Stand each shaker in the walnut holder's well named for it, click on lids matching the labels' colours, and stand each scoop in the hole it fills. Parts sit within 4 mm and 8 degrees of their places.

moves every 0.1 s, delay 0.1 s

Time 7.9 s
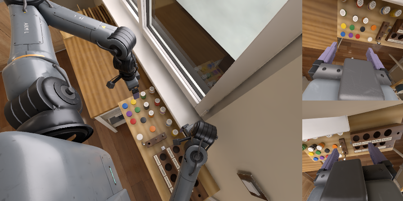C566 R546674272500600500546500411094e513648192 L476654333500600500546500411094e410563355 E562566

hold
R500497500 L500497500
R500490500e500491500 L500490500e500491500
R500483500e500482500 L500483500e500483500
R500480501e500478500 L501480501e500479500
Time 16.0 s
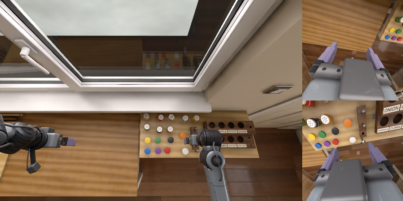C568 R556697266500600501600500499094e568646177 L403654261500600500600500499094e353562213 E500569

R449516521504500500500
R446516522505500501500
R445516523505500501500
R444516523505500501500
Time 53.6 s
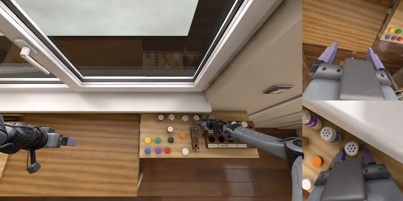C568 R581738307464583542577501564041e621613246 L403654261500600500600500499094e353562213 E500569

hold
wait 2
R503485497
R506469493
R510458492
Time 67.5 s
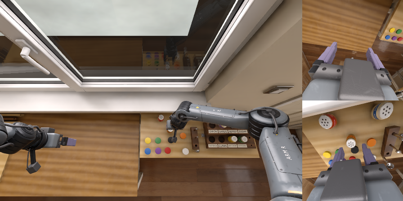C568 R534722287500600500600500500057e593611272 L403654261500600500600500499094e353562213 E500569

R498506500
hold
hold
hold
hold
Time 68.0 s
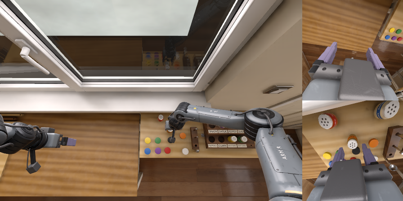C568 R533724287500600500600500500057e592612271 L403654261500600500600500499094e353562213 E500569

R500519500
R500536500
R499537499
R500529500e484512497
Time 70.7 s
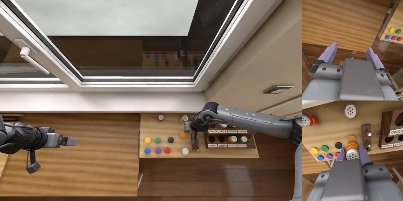C568 R565710281500600500600500500040e621597258 L403654261500600500600500499094e353562213 E500569

R562500488
R562500488
R562500488
R562500488
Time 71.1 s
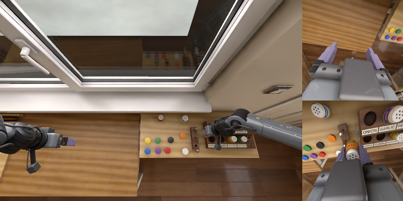C568 R593710276500600500600500500040e635589241 L403654261500600500600500499094e353562213 E500569

R561505489
R558512489500501500500e510491480
R545526491
R529537495
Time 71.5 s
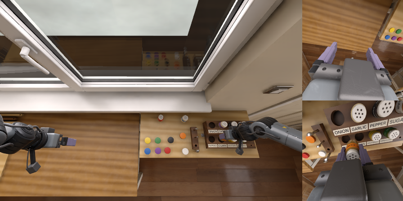C568 R617716271500600500600500499040e639586233 L403654261500600500600500499094e353562213 E500569

R513535497
R503524500
R500514500
R500507500
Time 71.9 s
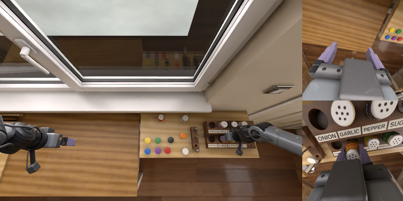C568 R621728270500600500600500499040e636593236 L403653261500600500600500499094e353562213 E500569

R500503500
hold
hold
hold
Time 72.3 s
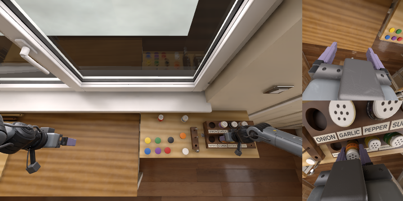C568 R621728270500600500600500499040e636593237 L403653261500600500600500499094e353562213 E500569

R501509500
R500518500
R499521500
R500518499500500500512
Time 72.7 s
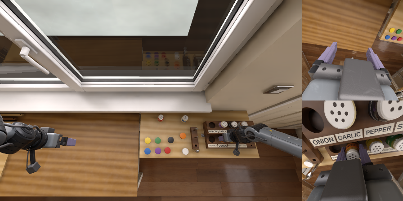C568 R621735270500600500600500499040e633598239 L403653261500600500600500499094e353562213 E500569

R500510500
hold
hold
hold
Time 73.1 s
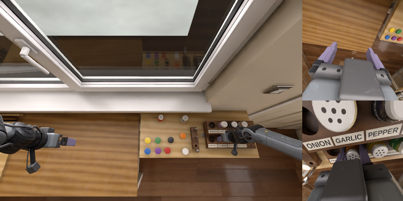C568 R621737270500600500600500499052e632600239 L403653261500600500600500499094e353562213 E500569

R500500500
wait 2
R499482501e507485498
R495464503500500500505
R483459510503500500500
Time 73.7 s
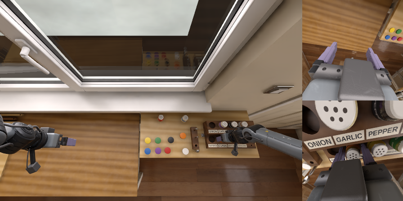C568 R620735270500600500600500499052e633597239 L402653261500600500600500499094e353562213 E500569

R465465516506500500500
R451477523510500500500
R445488529514500500500
R443494529517500500500e491510514
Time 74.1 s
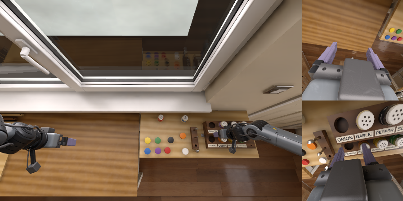C568 R604719279500599512600500499057e636591237 L403654261500600500600500499094e353562213 E500569

R443496529518500500500
R443496530518500500500
R444498529517500500500
R448504526514500500500e475525521
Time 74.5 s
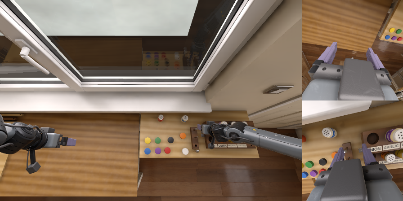C568 R579717292500592538600500499057e629600245 L403654261500600500600500499094e353562213 E500569

R455510522510500500500e472525522
R470514514506500500500e477520515
R485516506
R496512502
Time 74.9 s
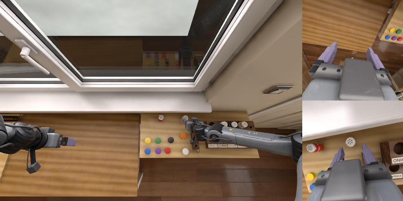C568 R562722301501587550600500499057e619609252 L402654261500600500600500499094e353562213 E500569

R499507501
R500503500
hold
hold
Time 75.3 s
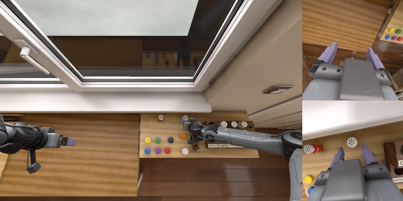C568 R561725301501587550600500499057e618610252 L403654261500600500600500499094e353562213 E500569

hold
R500509506
R499519512
R499524514
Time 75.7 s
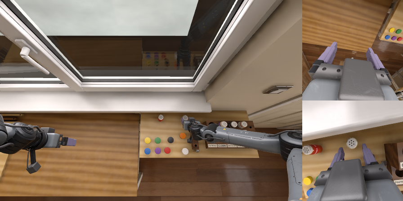C568 R561728303501587550600500499057e617611253 L403654261500600500600500499094e353562213 E500569

R500524513
R500520511e485510506
R500515508e488507506
R500508505
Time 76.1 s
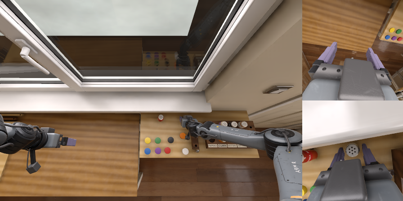C568 R561738309501587550600500499057e608617256 L403653261500600500600500499094e353562213 E500569

hold
hold
R500500500500499501472
hold
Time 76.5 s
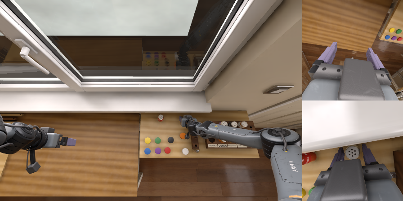C568 R561738309500587550600500500057e608618256 L403653261500600500600500499094e353562213 E500569

R501500500500500500500
hold
hold
hold
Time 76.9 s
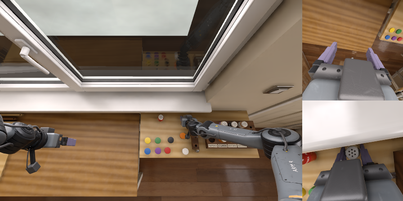C568 R561738309500587550600500500041e608618256 L403653261500600500600500499094e353562213 E500569

hold
hold
R500486494
R500473487
R502465483
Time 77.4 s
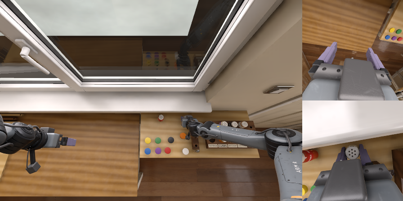C568 R561732306500587550600500500040e613614254 L403653261500600500600500499094e353562213 E500569

R503462482e525477492
R513459487e528471490
R527460494
R543470495
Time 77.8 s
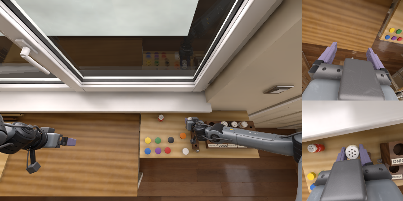C568 R567715300500587550600500500040e626602248 L403654261500600500600500499094e353562213 E500569

R552482493
R556491492e524475472
R555497492e519478475
R550504494
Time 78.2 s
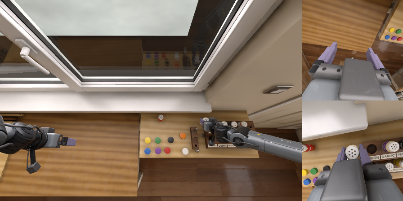C568 R591710297500587550600501500040e637591236 L403654261500600500600500499094e353562213 E500569

R543512494
R527515496
R512513498
R504510499
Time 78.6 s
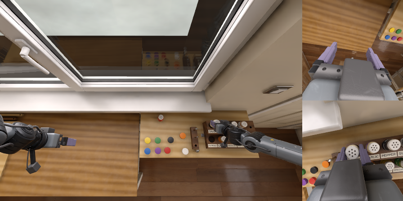C568 R604715295500587550600500500040e638591233 L403654261500600500600500499094e353562213 E500569

R502506500
hold
R500500500
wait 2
R499510500501500500500
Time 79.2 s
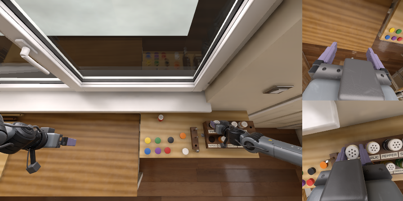C568 R605717295500587550600500500040e637592233 L403654261500600500600500499094e353562213 E500569

R499519500
R499521500501500500500
R500518500501500500511
R500510500e494507508
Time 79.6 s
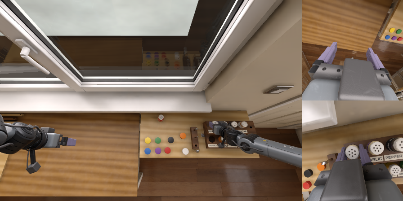C568 R604725295500586551600500500040e634599236 L403654261500600500600500499094e353562213 E500569

R500503500e498500505
Re499501501
hold
hold
